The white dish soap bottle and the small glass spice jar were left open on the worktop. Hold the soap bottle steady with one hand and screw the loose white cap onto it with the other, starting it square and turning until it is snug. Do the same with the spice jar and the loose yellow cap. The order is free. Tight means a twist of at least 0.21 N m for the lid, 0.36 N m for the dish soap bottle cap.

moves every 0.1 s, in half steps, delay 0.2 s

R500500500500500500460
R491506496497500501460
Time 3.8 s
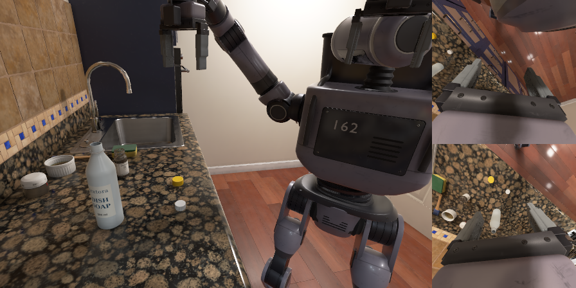C523 R480513393500600500583500445094e511490449 L578506361499600501584501445094e645478350

R476516486496500503460
R453534472491500504500
R432550462487500509500
R414560453484500510483
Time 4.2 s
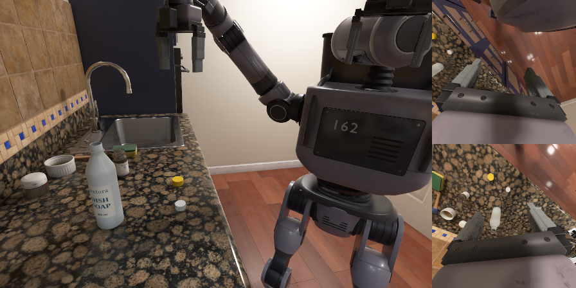C523 R475516390498600497584500445070e509492448 L578506361499600501584501445094e645478350

R406566447481500511500
R400570441480500513500
R400570441479500514500
R406566447480500513500
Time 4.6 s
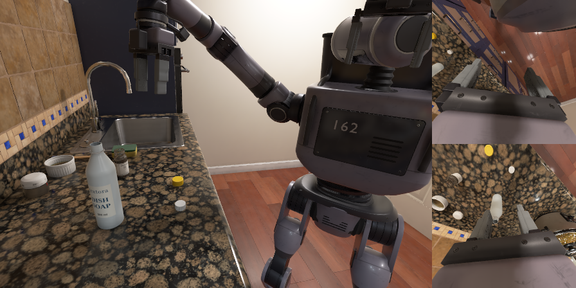C523 R456530379490598485584500445053e502499442 L578506361499600501584501445094e645478350

R417558452483500512500
R434544463487500509500
R457528474490500506500
R478512487
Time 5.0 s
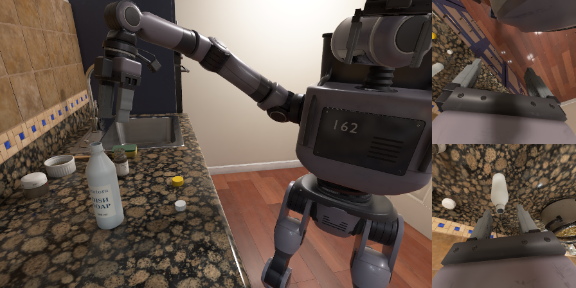C523 R438542369483595474584500445053e497507433 L578506361499600501584501445094e645478350

hold
R499500497
R501500498499502502500
hold
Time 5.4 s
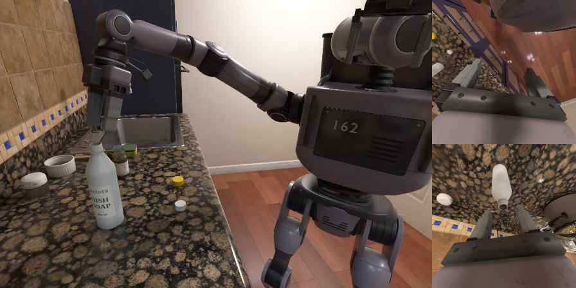C523 R435544368482594472584500445053e496508431 L578506361499600501584501445094e645478350

hold
R497502501
R495510497
R493522496
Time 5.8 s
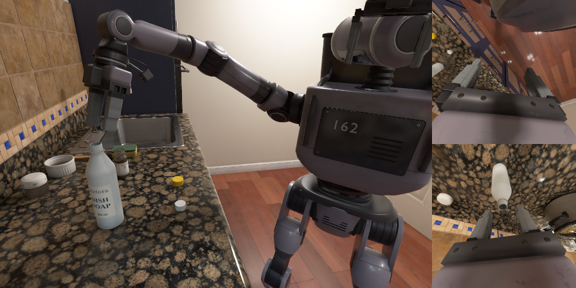C523 R435544368481594472583500445053e496508432 L578506361499600501584501445094e645478350

R490532493498498499500
R487538489
R488538488
R492536489
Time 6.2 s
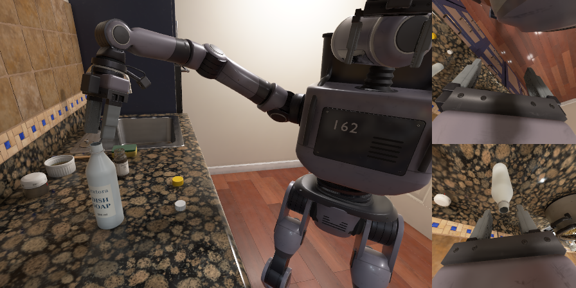C523 R433550366481594471584500445053e495511431 L578506361499600501584501445094e645478350

R496528491
R498518495
R499508497
hold
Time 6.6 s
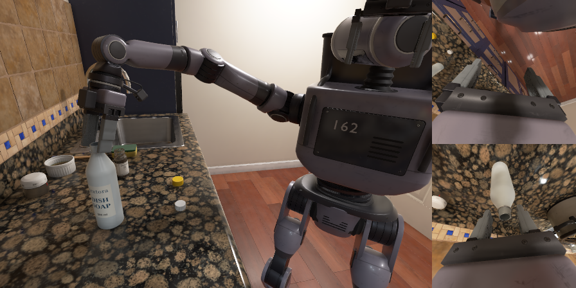C523 R432556364481594471584500445053e494514430 L578506361499600501584501445094e645478350

hold
R500500500500500500460
R500500500500500500460
R500500500500500500460
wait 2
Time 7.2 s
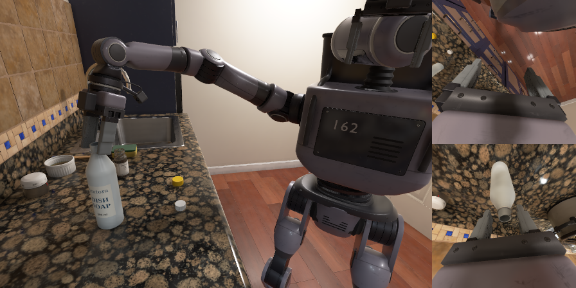C523 R432557364481594471584500445053e494514430 L578506361499600501584501445094e645478350

R500500500500500500475
hold
hold
R500482500 L488514501512490504500
R504464500 L474532503522476509500
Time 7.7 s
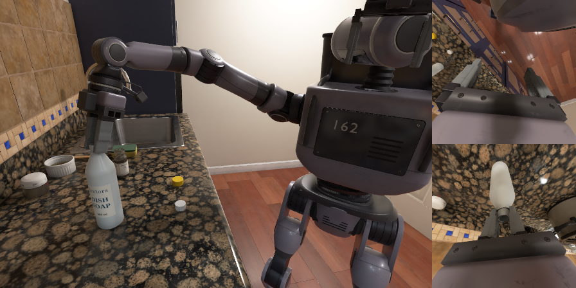C523 R432557364481594471584500445025e494514430 L578506361499600501584501445094e645478350

R528450498500500500500 L461548503534462512500
R558450500 L451558505544454515500
R581468502 L445562506549450518500e517522444
R595490502500500500500 L442562505549450518500e521522448
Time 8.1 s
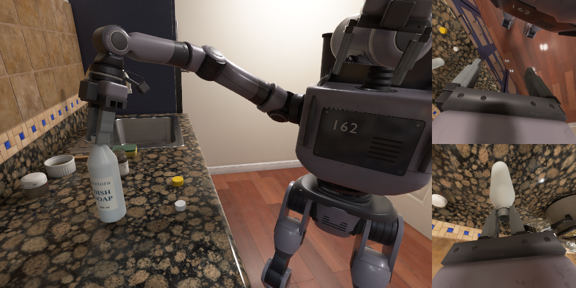C523 R437549364481594471584500445025e496509432 L570516362489597522594518469094e646481342

R603504504 L441560502548448520500e521524448
R603504504e517476551 L441560502550448520500e520530447
R603504504e520478541 L442558500550448520500
R601504503 L441558497549448518500
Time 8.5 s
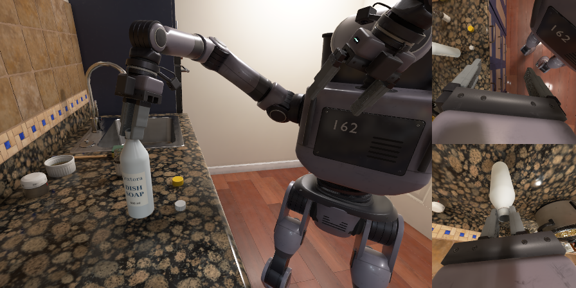C523 R458549364481594471584500445025e499503445 L557528363464581546593533515094e650486331

R601504503 L439558497549448518500
R601504503 L440558495549450518500
R602504502 L441556493548450520500
R600504501502500501500 L442556491548448520500
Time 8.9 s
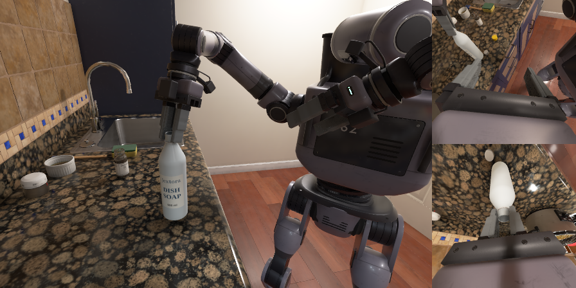C523 R480550365481594471584500445025e503500452 L544541362436556553575530559094e649495320

R597504503 L444554492548448520500
R588504503 L448550492547450519500
R566502502501500498500e507490495 L449546495539458515500
R542500501e494502495 L447546498529470510500
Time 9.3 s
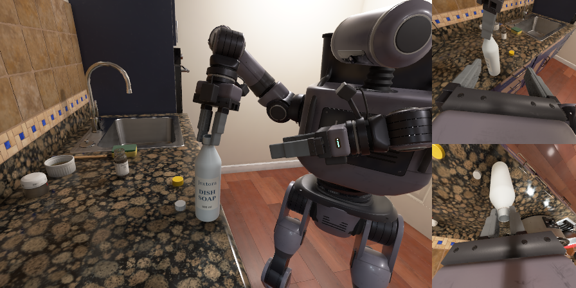C523 R500551365481594471584500445025e508495453 L532552360413529539544511589094e643514309

R517500502e493506496 L441546506515484505500
Re496504500 L439544514
R500496500 L453534514
L470522512499500502500
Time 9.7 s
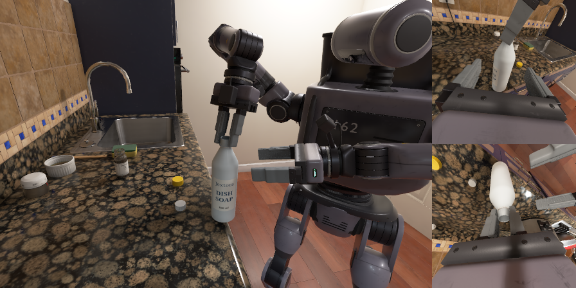C523 R505552365482594472584500445025e507495452 L520562361407520530530500595094e631532307

L486508506
L496502503
hold
hold
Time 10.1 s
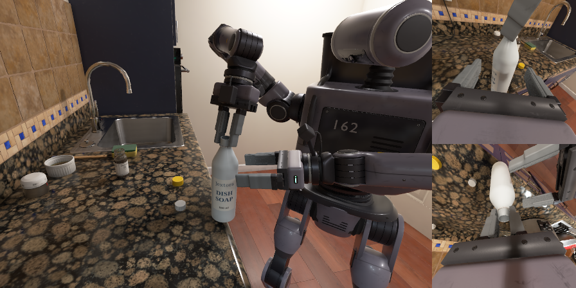C523 R505552365482594472584500445025e507495452 L516565362407520530530500595094e627535309

L492502503
L480504508
L466506514
L458508517
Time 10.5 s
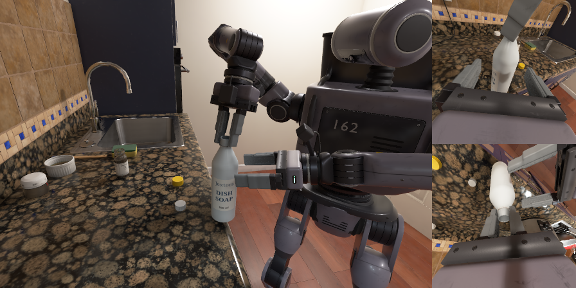C523 R505551365482594472584500445025e507495452 L514565363407520530530500595094e625536310

L458510517
L463508515
L475506510
L486502506
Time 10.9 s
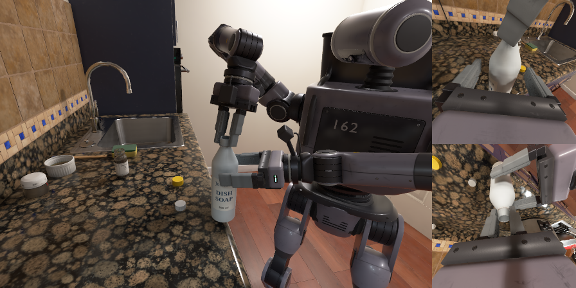C523 R505552365482594472584500445025e507495452 L505567367407520530530500595094e618538315

L494500504
L497500501
hold
L500500500500500500460
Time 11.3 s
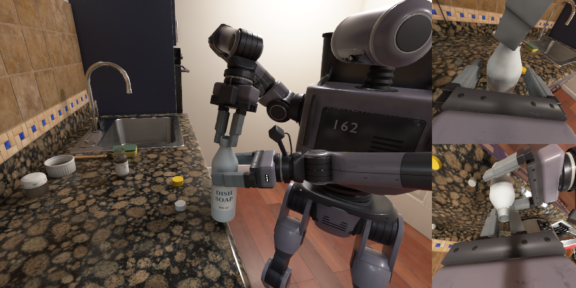C523 R505552365482594472584500445025e507495452 L503567367407520530530500595094e616538317

L500500500500500500460
L500500500500500500460
hold
L502500501500500500460
L501498503500500500460
L501498503500500500490
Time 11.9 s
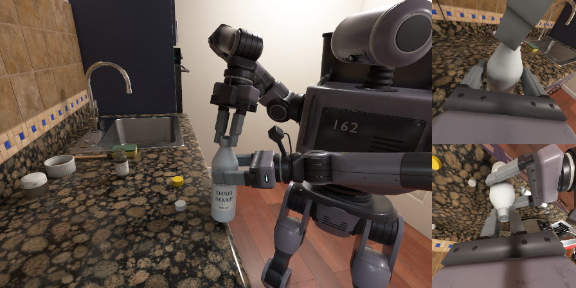C523 R505552365482594472583500445025e507495452 L503568367406520529530500595063e616539317

L500498504500502500490
L501500503500502500490
L499500502498502499490
hold
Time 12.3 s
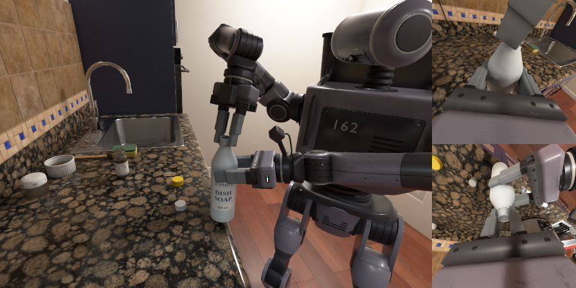C523 R505551365481594472583500444025e507495452 L503567367406520529530500596062e616539317

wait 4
R503500499500498500530
hold
hold
hold
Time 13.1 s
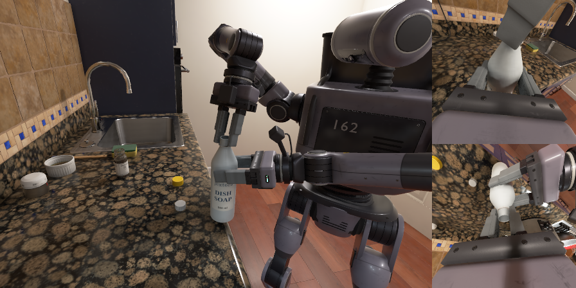C523 R505552365481594472583500445025e507495452 L503568367406520529530500596062e616539317

R499502502500500500500
R499502502
R503492504
R507474508
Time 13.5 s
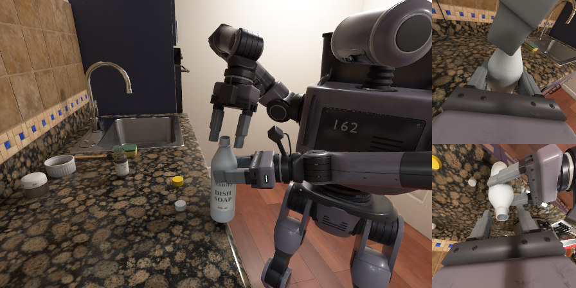C523 R505552365481594472583500445055e507495452 L503568367407521530530500595062e616538317

R505460527503490499500
R499456555505474498500
R484478568508458497500
R468524564512444499500
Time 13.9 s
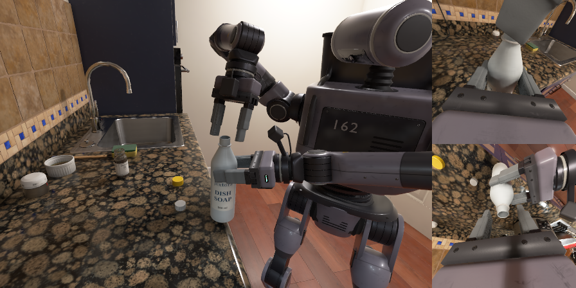C523 R506546369483595472586500449055e507497458 L503568367407520530530500595062e616538317

R453566546518430504500 L500498500
R446592524522420509500
R443604507523416512500
R444610497521420511500
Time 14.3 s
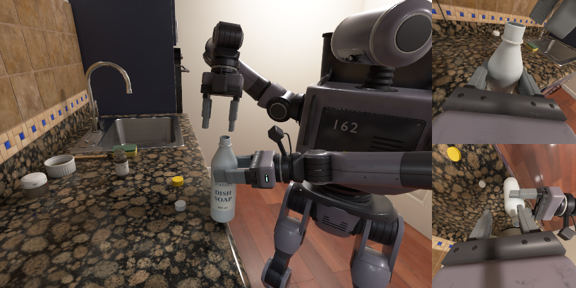C523 R499553381494597477600504491055e499511464 L503568367407520530530500595062e616538317

R443612494519424507500
R443612494518424504500
R447606494514428503500
R454594493513436502500
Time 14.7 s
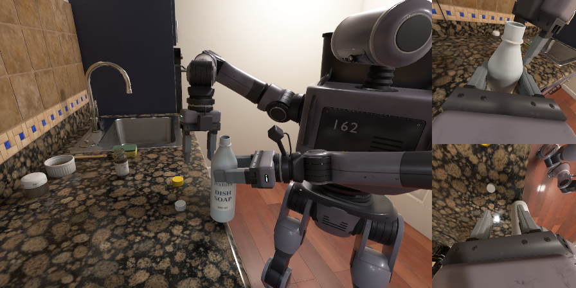C523 R486576380498599490587507549055e494516456 L503568367407520530530500595062e616538317

R463570493508450502500
R475546496506468501500
R487524498502482501500
R496510498
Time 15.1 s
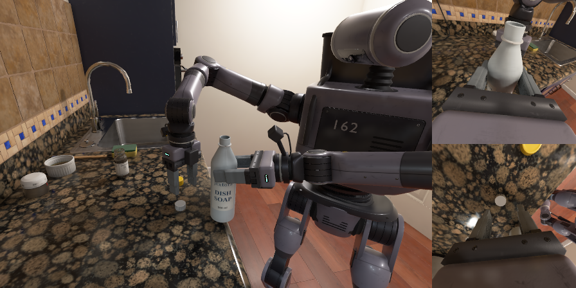C523 R477594380500600499559501581055e491520448 L503568367407520530530500595062e616538317

hold
hold
R500512500
R497528501503502499500
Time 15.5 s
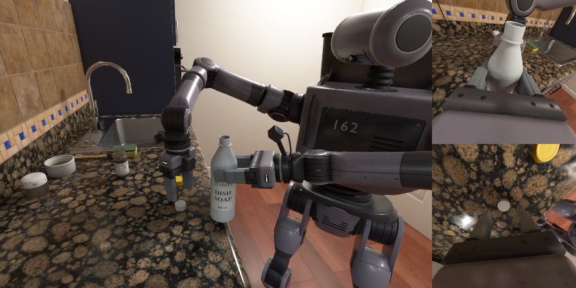C523 R476597379500600499555501584055e491520447 L503568367407520530530500595062e616538317

R497540501
R498540499
R500534500
R502522501
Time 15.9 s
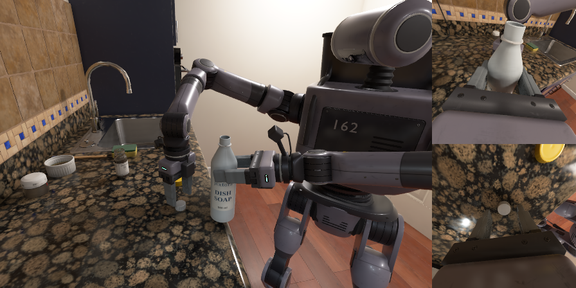C523 R476603380500600501556499583055e490522445 L503568367407520530530500595062e616538317

R500512500
hold
R500500500
R500498500500500500460
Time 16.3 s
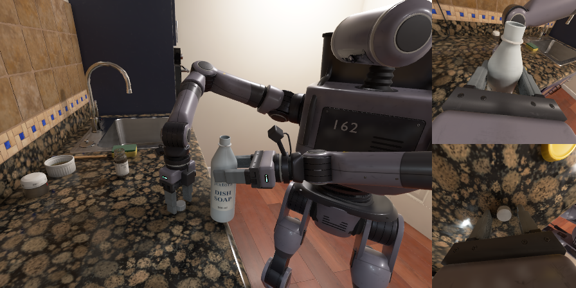C523 R476607380500600501556499583055e489523444 L503568367407520530530500595062e616538317

R500498500500500500460
R500500500500500500460
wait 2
R502500501500500500468
hold
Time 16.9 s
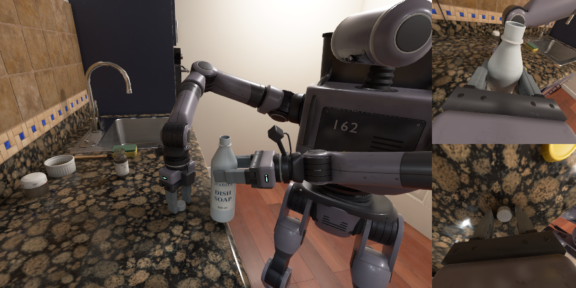C523 R476607380500600501556499583029e489523444 L503568367407520530530500595062e616538317

hold
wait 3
R500482500
R501460498
R503434495500488500500
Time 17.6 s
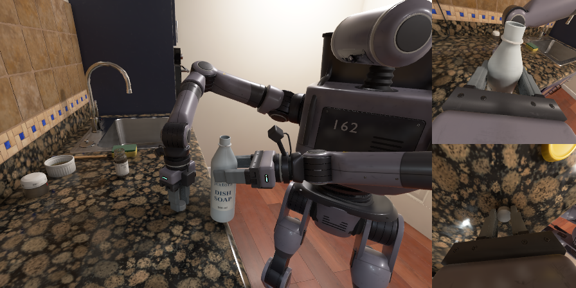C523 R476607380500600501556499583029e490523444 L503568367407520530530500595062e616538317

R508414488500474500500
R513396478500454500500
R520386470499438502500
R521384466499428502500
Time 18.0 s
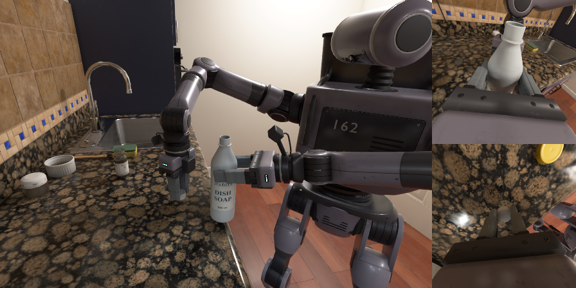C523 R477592378500600500544500590029e492517446 L503568367407520530530500595062e616538317

R521384466500426500500
R520384465500426500500
R521386466500426500500
R529390470500420500500
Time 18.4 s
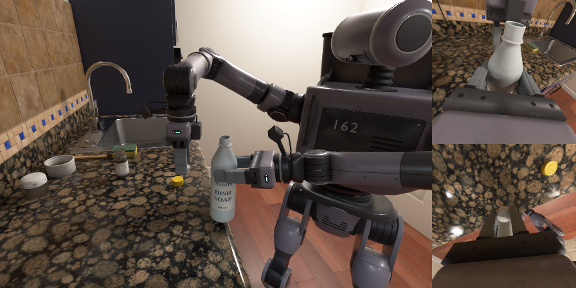C523 R481567370500600500494500600029e495509440 L503568367407520530530500595062e616538317

R539398475500414500500
R561418486500418500500
R579438499500426500500
R586468511500438500500
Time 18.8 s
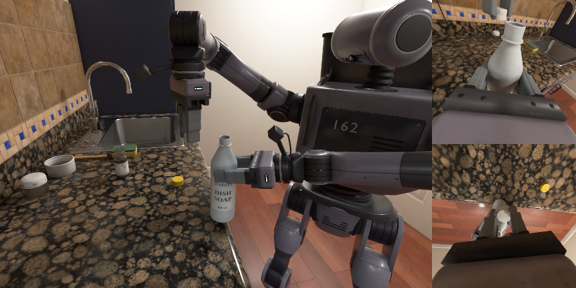C523 R488544364500600500439500579029e500502434 L503568367407520530530500595062e616538317

R579492517500448500500
R551512514500468500500
R521520506
R504516502499498497500
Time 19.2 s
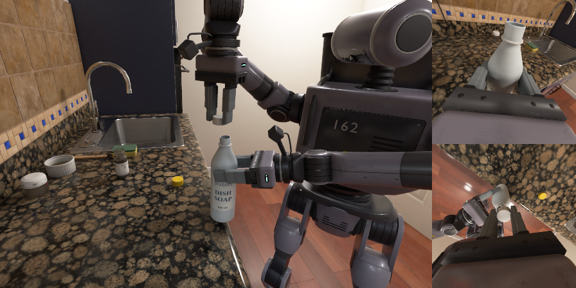C523 R505538366499600500411499546029e501500437 L503568367407520530530500595062e616538317

R500508500
hold
hold
hold
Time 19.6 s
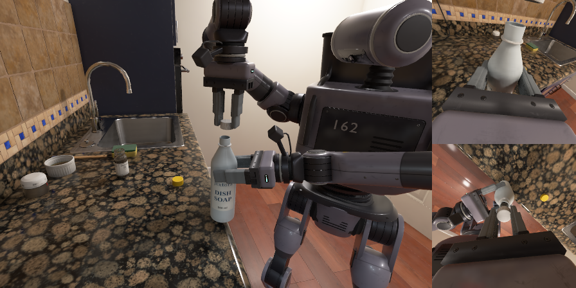C523 R506541367500600499410501544029e501501437 L503568367407520530530500595062e616538317

R496502498
R494504495
R494508495
R497510496
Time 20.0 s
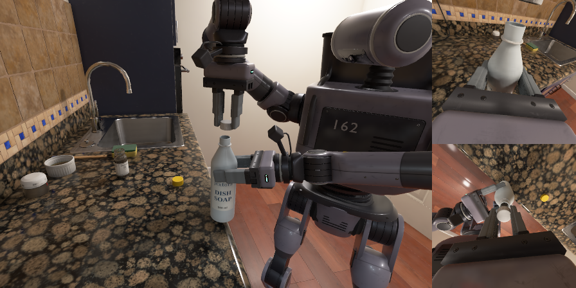C523 R506541366500600500410500544029e500501437 L503568367407520530530500595062e616538317

R500510500
R500510500
R500512500
R500512500
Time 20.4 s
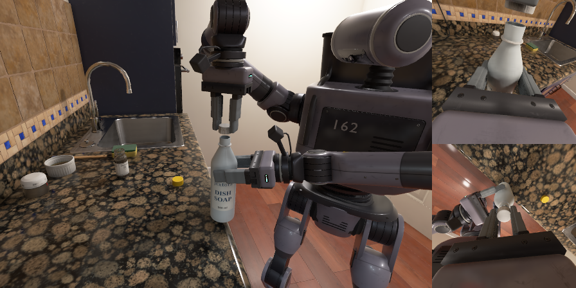C523 R505544366500600499410500544029e500502437 L503568367407520530530500595062e616538317

R502512501e493512501
R503510504
R501510503
R500510500
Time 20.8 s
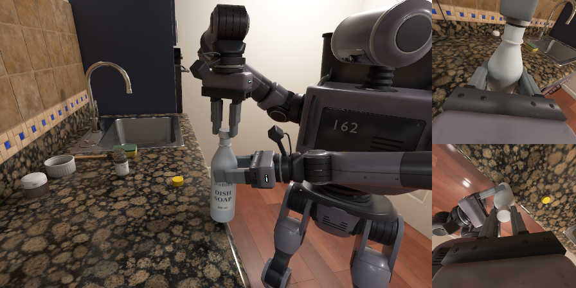C523 R505546366500600500410500544029e499504437 L503568367407520530530500595062e616538317

R500514500
R500498500 L500498500500500500500
hold
hold
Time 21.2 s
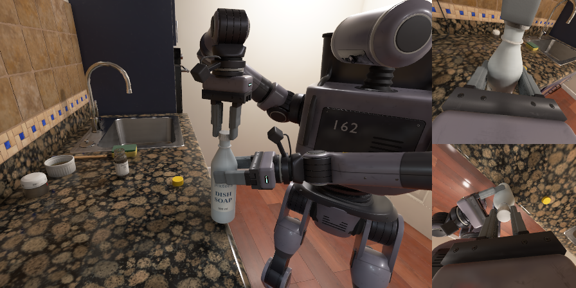C523 R505547366500600499410500544029e499504437 L503568367407521530530500595062e616538317

hold
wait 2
R500504500
R500508500
R500508500
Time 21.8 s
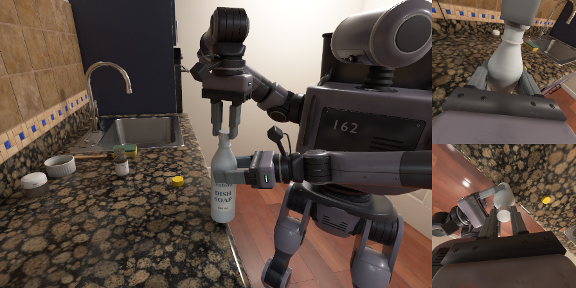C523 R505547366500600499410500544029e499504437 L503568367407521530530500595062e616538317

hold
R502504501
hold
hold
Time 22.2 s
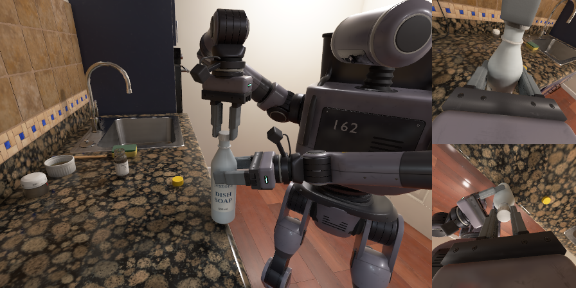C523 R505547366500600499410500544029e499504437 L503569367407522530530500595062e616538317

R502500501
R504496500
hold
R503502499
R502508501
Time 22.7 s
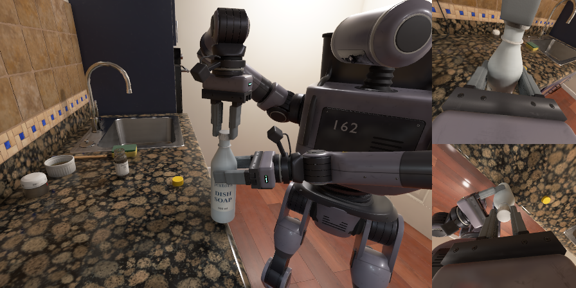C523 R505547366500600499410500544029e499504437 L503568367407521530530500595062e616538317

R502512501
R500500500500500500500 L500500500
hold
R502498501
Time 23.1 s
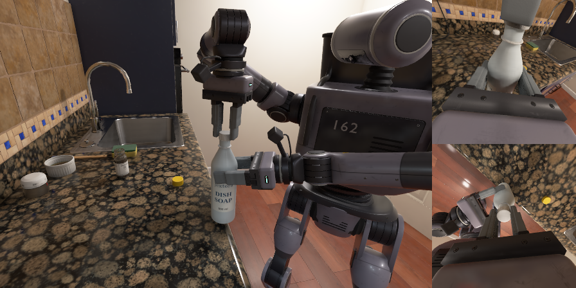C523 R506547366499600499410500544029e499504437 L503569367407521530530500595062e616538317

R502500501
hold
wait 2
R502504501
R502508501
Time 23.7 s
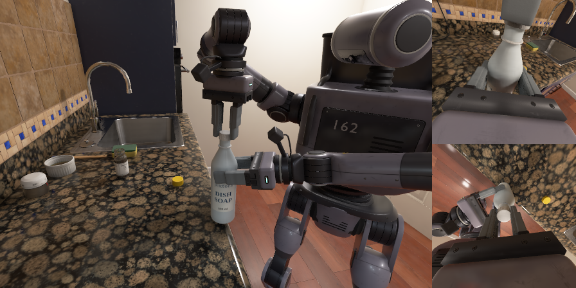C523 R506547366500600499410500544029e499504437 L503568367407521530530500595062e616538317

hold
hold
R500504500
hold
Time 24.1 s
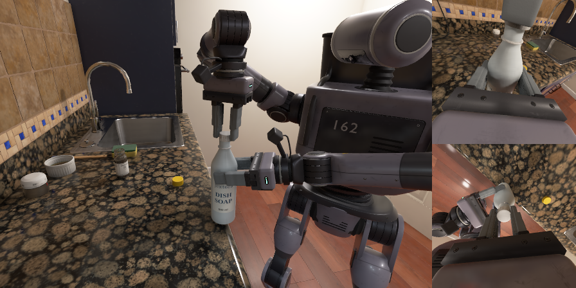C523 R506548366500600499410500544029e499504437 L503569367407522530530500595062e616538317

hold
R502500501
R503496504
hold
R502504501
R500508500
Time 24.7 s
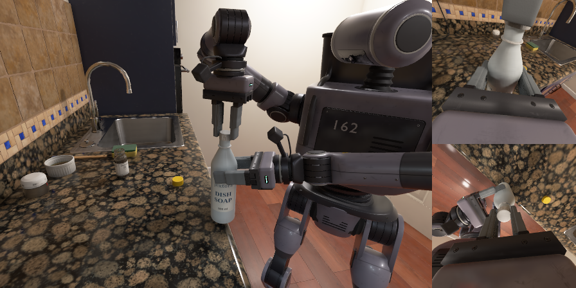C523 R506547366500600499410500544029e499504437 L503568367407521530530500595062e616538317

R500512500
R500498500 L500498500
R502496501
hold
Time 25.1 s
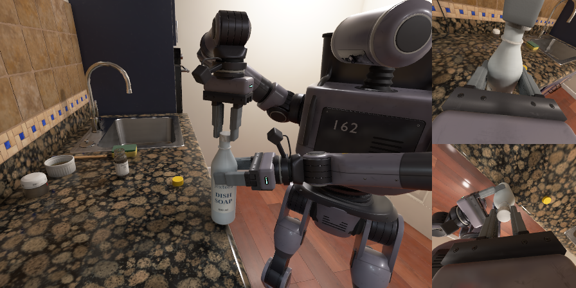C523 R506548366500600499410500544029e499504437 L503569367407521530530500595062e616538317

hold
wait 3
R498498499
R495496497
R496498498
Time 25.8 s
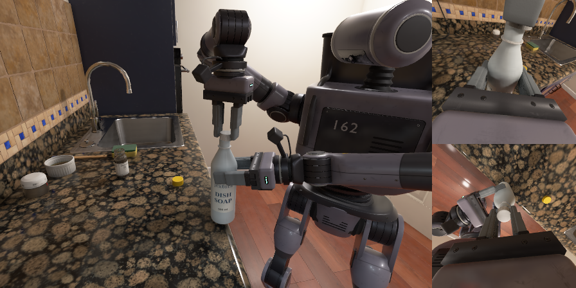C523 R506547366500600499410500544029e499504437 L503569367407521530530500595061e616538317

R498502499
R500508500
R500510500
R502512501
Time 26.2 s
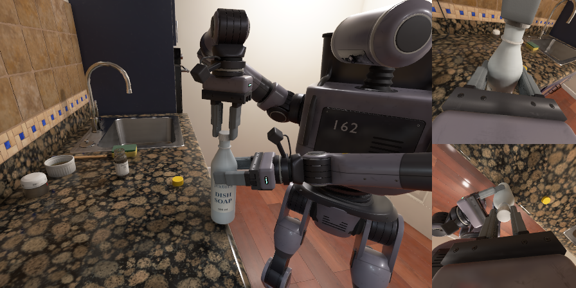C523 R505548366500600499410500544029e499504437 L503569367407521530530500595061e616538317

R502512501
R502512501
R500510500
R500500500 L500500500500500500500
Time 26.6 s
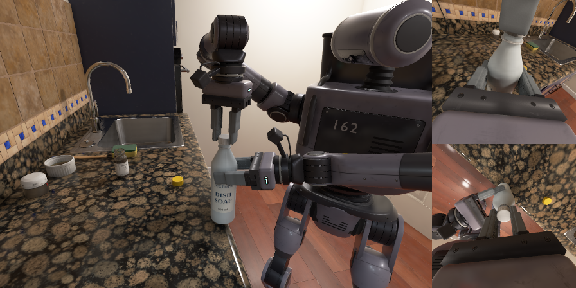C523 R505550366500600499410500544029e498505437 L503569367407521530530500595061e616539317

hold
hold
hold
hold
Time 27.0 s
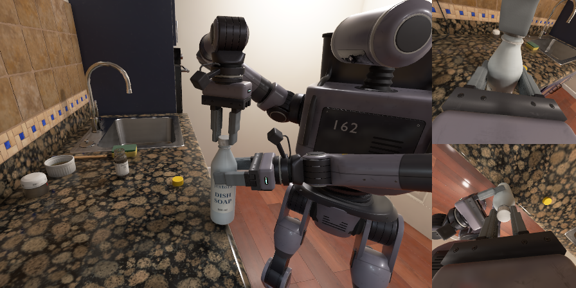C523 R505550366500600499410500544029e498505437 L503569367407521530530500595061e616539317

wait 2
R500500500500518500500
R500502500500546500500
R500502500500570500500
R502504501500584500500
R503504499500590500500
